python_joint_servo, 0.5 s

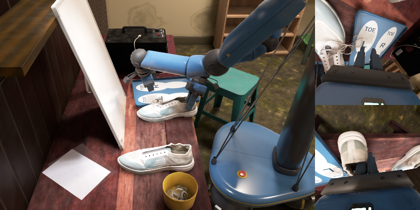R joints -39 -5 95 10 -64 3, 383 72 57, 24 38 -89, -58 79 18, 9. L joints -9 28 59 27 -86 -141, 580 29 104, -5 -46 -89, 53 -77 36, 19. Torso joints 497. Base. Camera 239 1090 825, 22 -77 -60, -96 -28 1
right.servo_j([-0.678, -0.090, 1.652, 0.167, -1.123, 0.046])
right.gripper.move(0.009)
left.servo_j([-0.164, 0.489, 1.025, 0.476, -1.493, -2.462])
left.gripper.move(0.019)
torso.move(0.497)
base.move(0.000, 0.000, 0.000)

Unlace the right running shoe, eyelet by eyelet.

right.servo_j([-0.680, -0.089, 1.641, 0.164, -1.115, 0.045])
right.gripper.move(0.000)
left.servo_j([-0.112, 0.253, 1.424, 0.478, -1.663, -2.433])
